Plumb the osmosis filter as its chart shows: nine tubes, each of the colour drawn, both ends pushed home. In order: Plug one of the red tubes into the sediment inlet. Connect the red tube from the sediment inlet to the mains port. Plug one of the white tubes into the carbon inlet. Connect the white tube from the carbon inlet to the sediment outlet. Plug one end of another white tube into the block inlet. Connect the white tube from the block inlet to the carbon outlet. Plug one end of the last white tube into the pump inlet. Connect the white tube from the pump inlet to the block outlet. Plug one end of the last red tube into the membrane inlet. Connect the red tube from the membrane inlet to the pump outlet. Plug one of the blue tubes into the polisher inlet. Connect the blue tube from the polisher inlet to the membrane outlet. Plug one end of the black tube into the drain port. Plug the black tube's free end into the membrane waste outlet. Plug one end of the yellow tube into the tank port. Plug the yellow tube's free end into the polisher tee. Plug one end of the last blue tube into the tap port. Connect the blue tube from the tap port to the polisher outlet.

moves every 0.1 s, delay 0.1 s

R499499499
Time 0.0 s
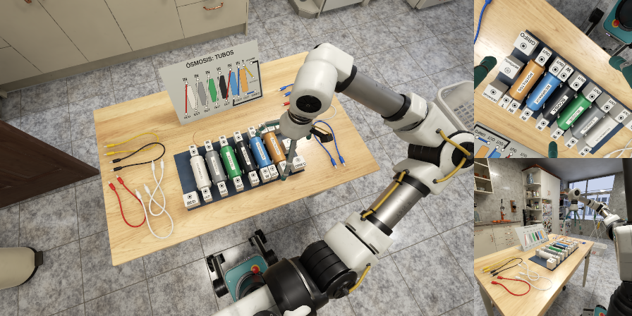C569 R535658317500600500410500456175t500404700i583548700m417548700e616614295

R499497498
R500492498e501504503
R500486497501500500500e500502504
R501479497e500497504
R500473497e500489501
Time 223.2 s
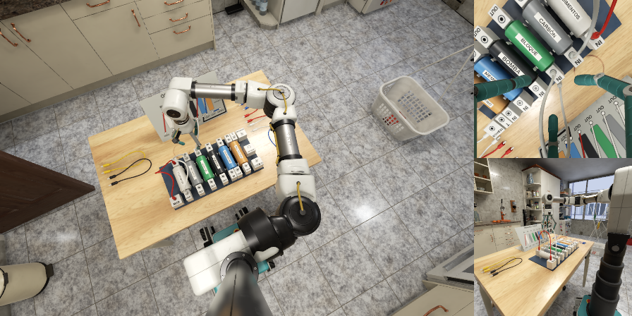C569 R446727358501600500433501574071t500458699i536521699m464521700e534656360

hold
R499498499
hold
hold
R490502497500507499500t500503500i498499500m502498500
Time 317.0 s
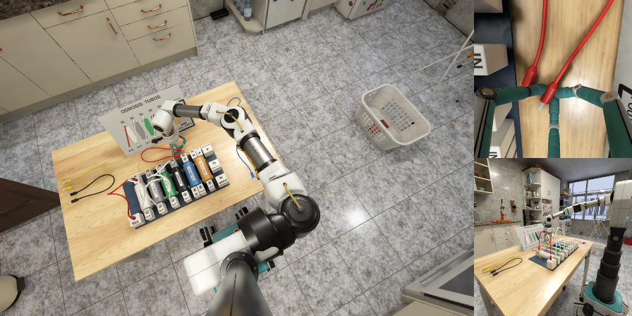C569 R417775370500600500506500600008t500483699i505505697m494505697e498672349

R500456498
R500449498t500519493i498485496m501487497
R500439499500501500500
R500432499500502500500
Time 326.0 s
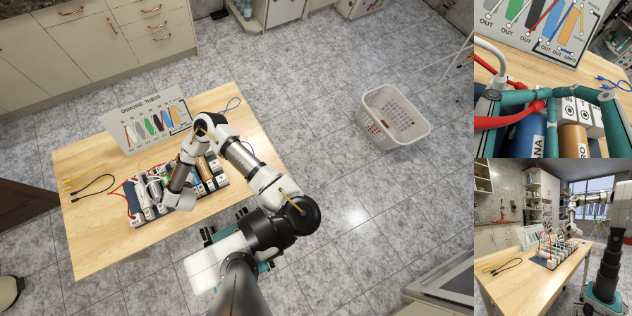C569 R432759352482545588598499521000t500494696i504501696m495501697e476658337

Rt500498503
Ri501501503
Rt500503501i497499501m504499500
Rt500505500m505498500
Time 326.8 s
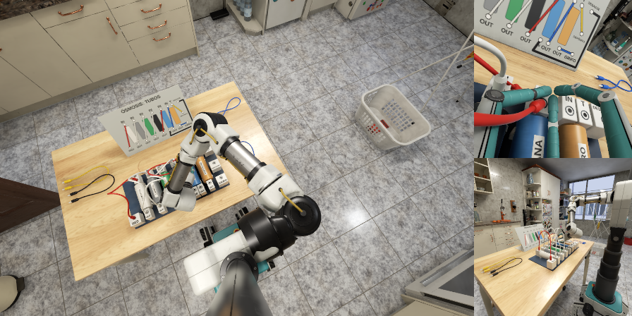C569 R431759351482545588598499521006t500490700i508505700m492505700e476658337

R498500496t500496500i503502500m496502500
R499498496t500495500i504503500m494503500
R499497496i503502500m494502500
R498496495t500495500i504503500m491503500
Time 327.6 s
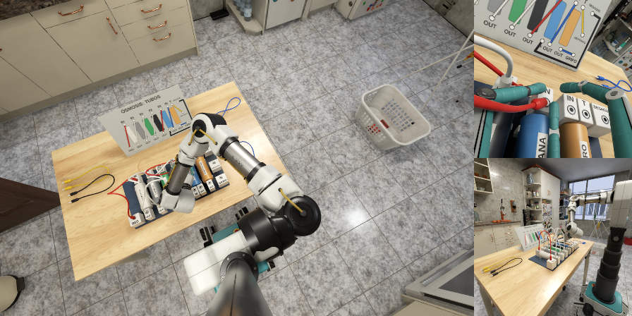C569 R431758349482545588598498521028t500480700i517510700m483512699e475658336

R500496492t500496500
R500496492t500496500i504502500m489501501
R500497491
R498498488
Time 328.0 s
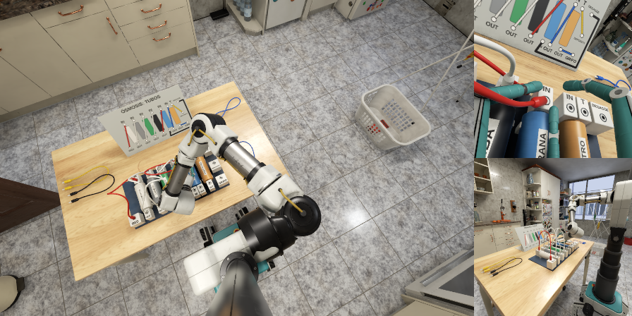C569 R431757348481545587598498522038t500475700i521512700m477515699e475657336

R495500485t500501500i499500500m495498501
R492501483t500501500
R491501482t500502500i497499500m500496500
R492500483t500503499i497498499m500496499
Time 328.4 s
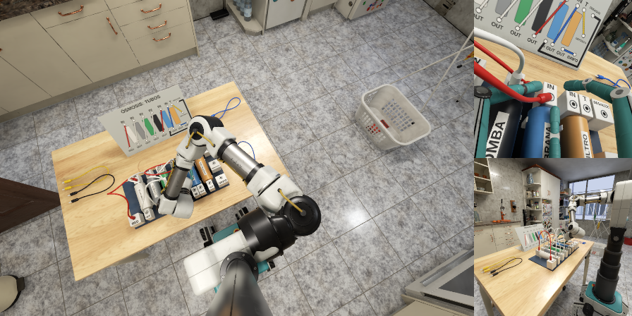C569 R429756344482545587598498522037t500476700i521512700m479516700e473658334

R495499485t500508498i490494497m507492498
R498497488t500516495i481489493m516489494
R500496491t500521493i474485489m526485490
Rt500495502i507504502m496503502
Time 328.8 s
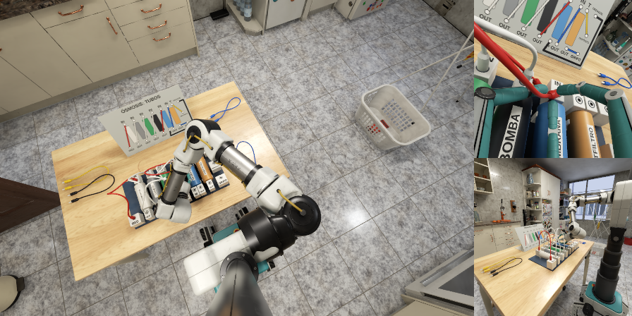C569 R428756339482545587598498521007t500488696i507504695m490506696e471660331

Rt500487505i516509506m489506505
Rt500485505i519511507m487507505
Rt500495501i507504502m494503502
Rt500501500i501500500m499500500
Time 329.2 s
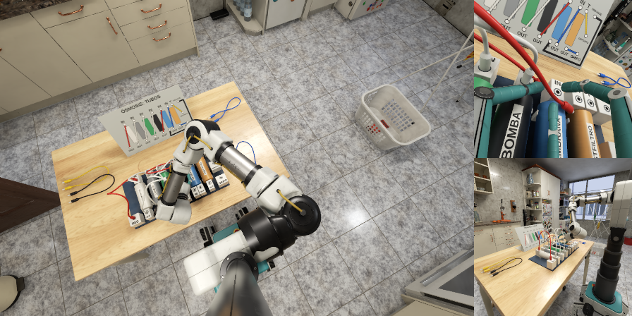C569 R428756338482545588598499521032t500477700i519511700m481511700e470660331

Rm502499499
Ri498499500
R500499499499499498500t500499500i499500500m501500500
R501499500497497495500
R501498501494495490500i501500500m499500500
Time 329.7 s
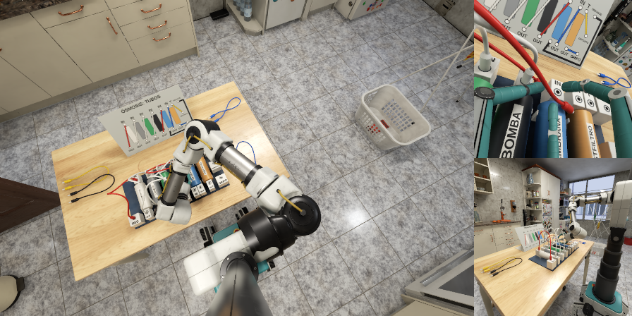C569 R428756338482545587598498522029t500479700i518511700m482511699e470660331

R502498502490493485500
R502498503488491481500t500501500i500499500m500499500
R502498504487490479500i499500500
R501498504486489478500m501500500
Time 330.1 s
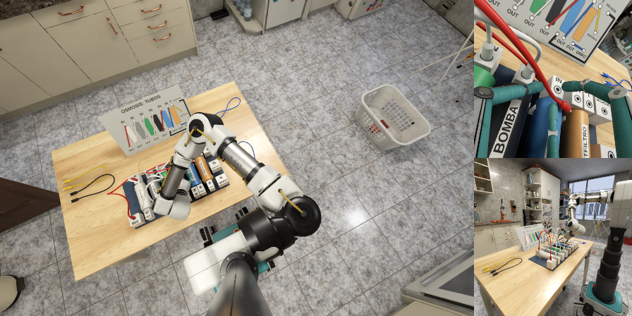C569 R429756339484558580594484531030t500478700i519510700m481510699e475651336

R501498504485488478500
R500498504485488478500t500501500i499499500m501500500
R500498504485489478500
R500499504486489477500
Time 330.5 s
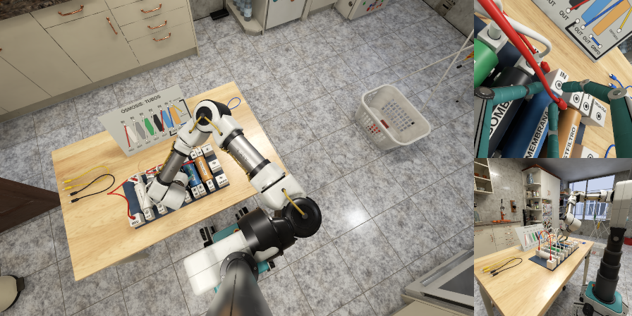C569 R430757340489572569584469545029t500479700i518510699m482511700e480645340

R500499503485489477500
R500500503485488477500t500501500i499500500m501499500
R499500504485488478500
R499500504486489479500
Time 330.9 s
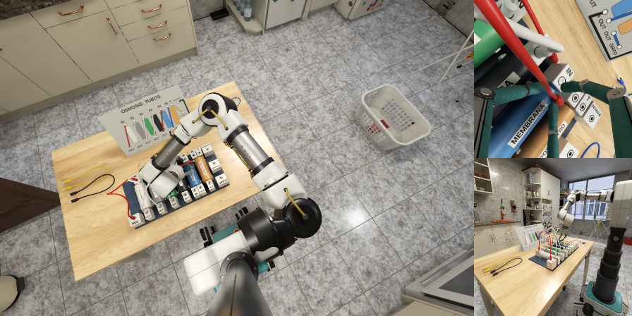C569 R431758340502583555567458561027t500480700i517510699m483510700e485642343

R499500503487490481500
R499500502489491484500
R500500501492493487500
R500500501495496491500
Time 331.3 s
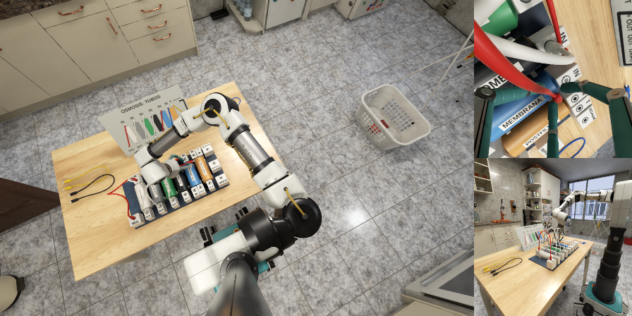C569 R432759341516589543549455575025t500481700i516510699m483509699e486644344

hold
hold
hold
hold
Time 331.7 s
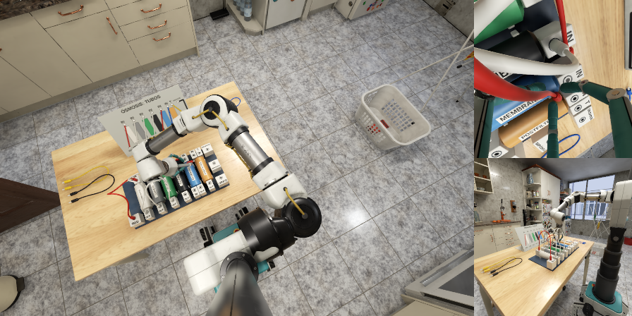C569 R432759341522589539543455578025t500481700i516510699m483509699e485646343

hold
R501500500t500504500i498499500m502499500
Rt500506500i496497500m504498500
Rt500506500m504498500
Rt500506500i496497500m504498500
Rt500506500i496498500m504498500
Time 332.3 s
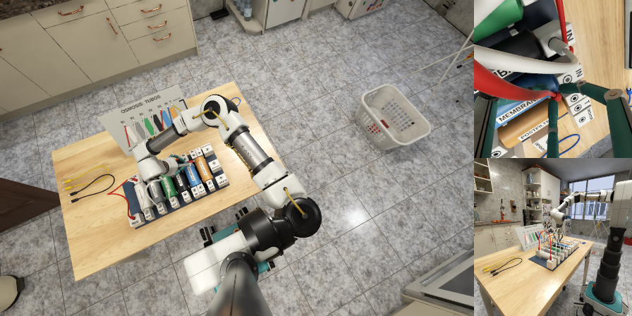C569 R432759341522589539543455578016t500486700i513507699m487508699e485646343

Rt500506500i496498500m504498500
Rt500506500i496498500m504497500
Rt500506500i496498500m500499500
Rt500507499i496498500m499500500
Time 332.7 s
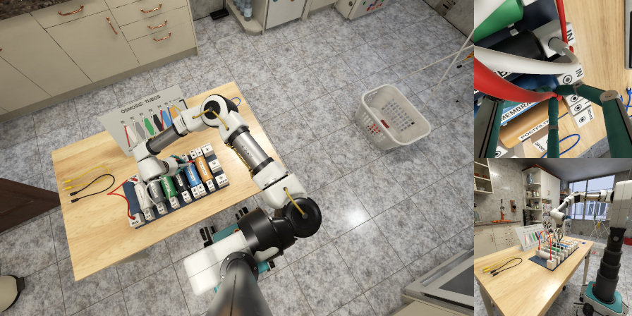C569 R432759341522589539543455578006t500493700i509505699m490506700e485646343

Rt500507499i495497500
Rt500503499i495496499
Ri494495499
Rt500508497i491493496m508495497
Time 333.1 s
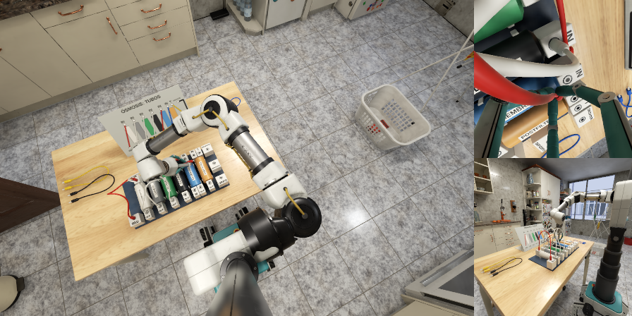C569 R432759341522589539543455578005t500496701i508506701m489506700e485646343

Rt500515494i483489492m516491494
Rt500521491i477486488m521488490
hold
hold
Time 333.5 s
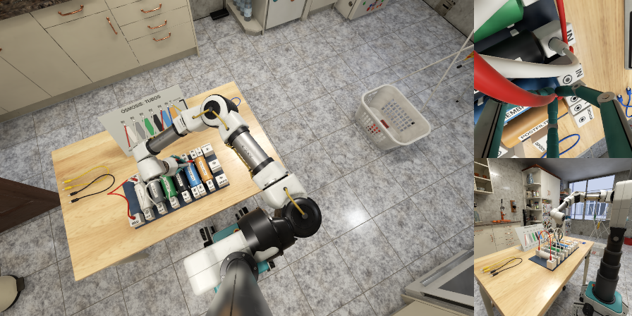C569 R432759341522589539543455578001t500496700i507506700m493504699e485646343

Rt500519492
hold
hold
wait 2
R499499498
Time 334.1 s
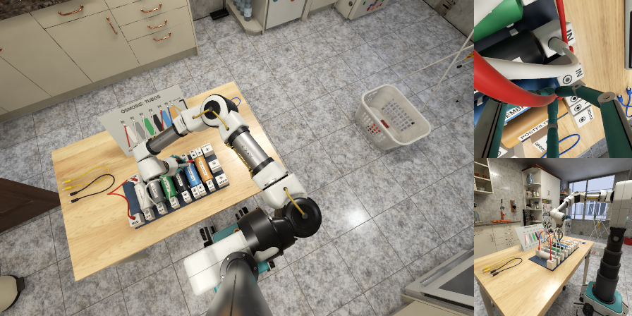C569 R432759341522589539543455578001t500497700i507506700m493504698e485646343

hold
hold
hold
R500492499499500501500
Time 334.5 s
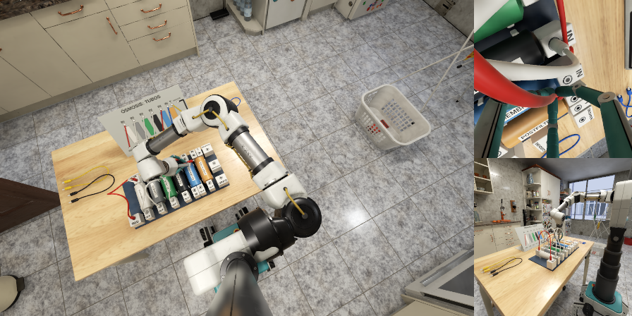C569 R432759341522589539543455578001t500497700i507506700m493504698e485646343

R500484500497501502500
R501474503494502504500
R503468506492503506500
R504463510488505508500
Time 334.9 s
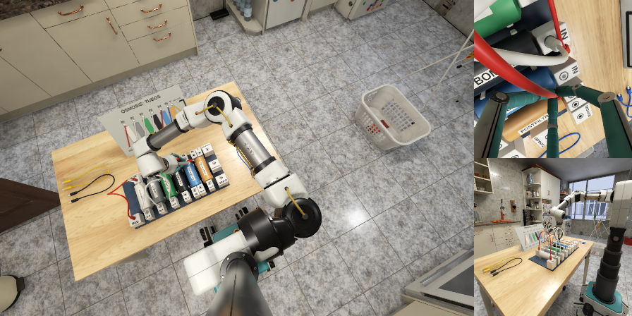C569 R433753342519592534546461580001t500497700i507506700m493504698e491642347

R505462513485506510500
R503466518483507511500
R501473521483506511500
R496485524485506510500
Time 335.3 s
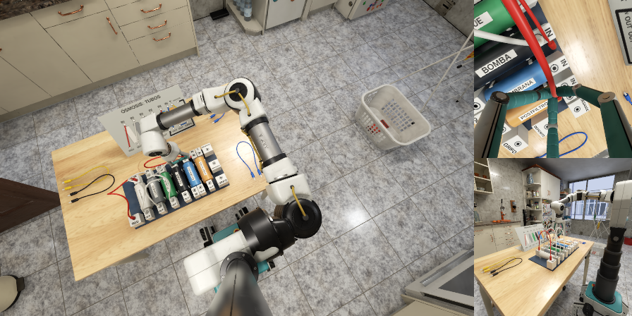C569 R433743345510598518554479581001t500497700i507506700m493504698e503639352

R492494524487505508500
R490503520490504506500
R491507516493503505500
R494508509496501503500
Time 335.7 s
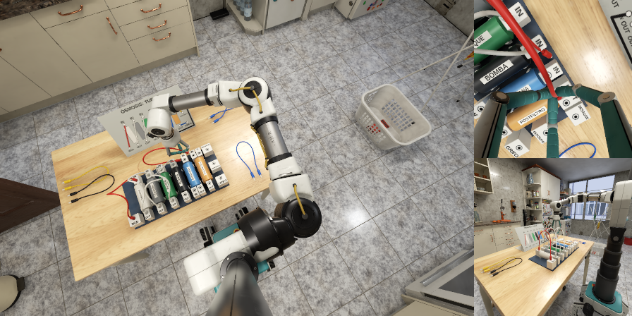C569 R430741352502600503560496580001t500497700i507506700m493504698e513643356

R497506504498501502500
R498504500
hold
hold
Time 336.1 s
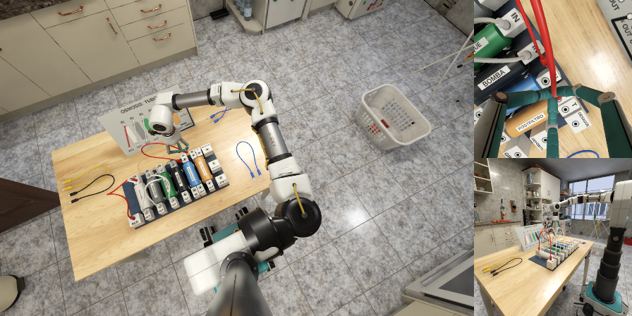C569 R429744353500600500561500579001t500497700i507506700m493504698e515647357

R500499499
hold
hold
hold
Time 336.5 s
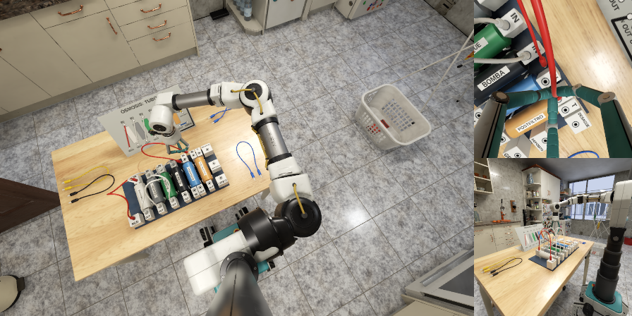C569 R429744354500600500561500579001t500497700i507506700m493504698e515647357

hold
hold
R499490500500505500500
R499480503500510500500
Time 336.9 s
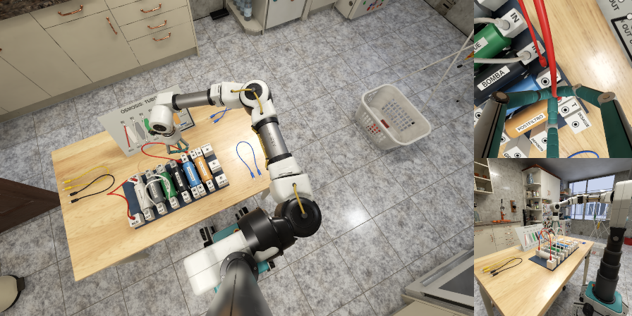C569 R429744354500600500561500579001t500497700i507506700m493504698e515647357

R498470505500516500500e501482499
R497466507500520500500
R496462508500525500500
R495460510501528500500
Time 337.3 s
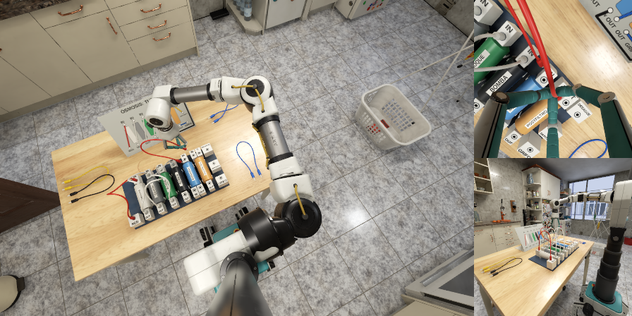C569 R428735356500600500575500567001t500497700i507506700m493504698e515642356

R495460511501531500500
R495463511500532500500
R494468512500533500500
R494474511500533500500
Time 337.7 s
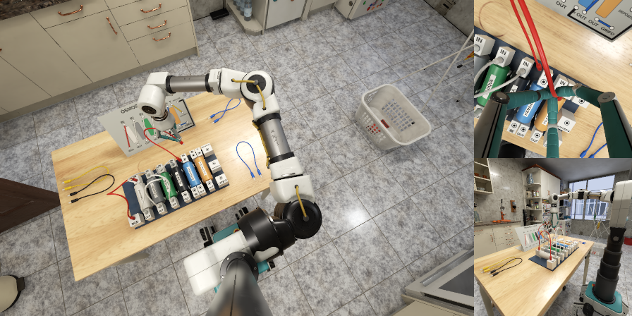C569 R427721360500600501595500532001t500497700i507506700m493503698e514634355

R494483511500534500500
R494493509500534500500
R494506507500532500500
R495516505500530500500
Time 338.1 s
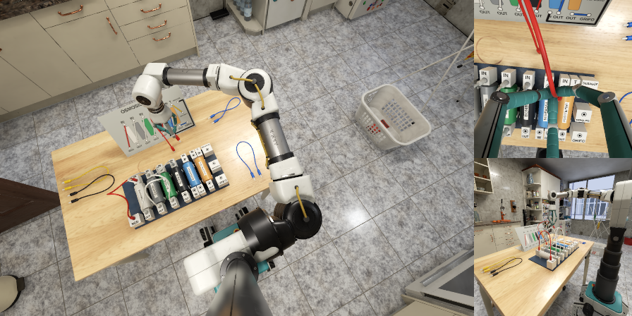C569 R425717364500600500600500498000t500497700i507506700m493503698e513632354

R496526501500526500500
R498532498501522500500
R500535494501516500500
R503536491501510500500e499514502
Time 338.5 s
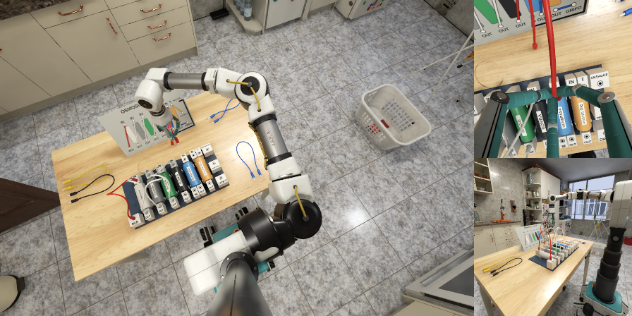C569 R424726365500600500595500468000t500497700i507506700m493503698e511636354

R505533487500505500500
R508529485m518490492
R511525482500501500500
R512519481
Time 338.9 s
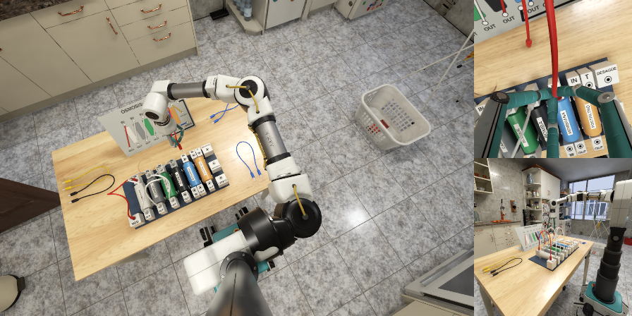C569 R426738361501600500593500462000t500497700i507506700m493503698e511640355

R514513481
R514510481
R513507482
R511505484
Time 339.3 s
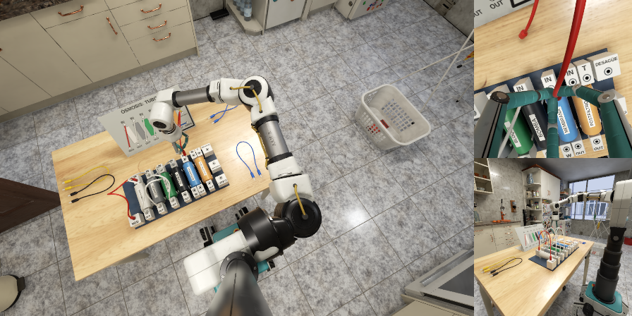C569 R430743355500600501592500462000t500497700i507506700m493503698e514642356

R508503488
R505502491
R503500495
hold
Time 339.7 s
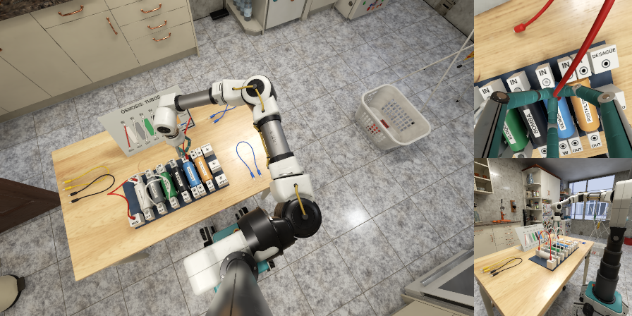C569 R433744352500600501592500462000t500497700i507506700m493503698e516642357

hold
hold
hold
R494502501
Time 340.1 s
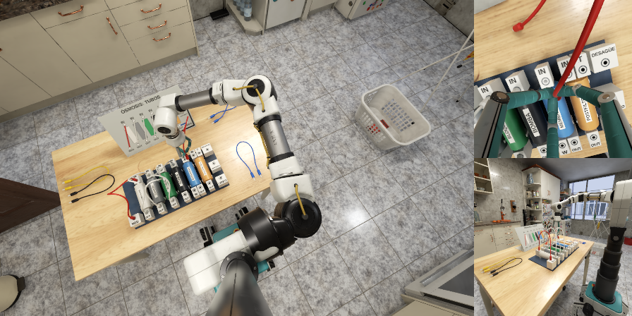C569 R433744352500600500592500462000t500497700i507506700m493503698e517642357

R490506504
R485509506
R484510508
R486510507
